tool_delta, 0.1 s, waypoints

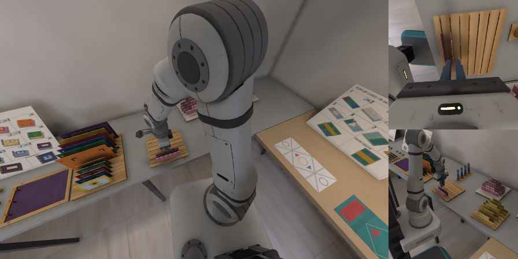R -146 585 336, 0 100 1, -35 -1 94, 10. Camera 1482, 0 79 61, 100 0 0

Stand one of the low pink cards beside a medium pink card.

R502498511500501500500
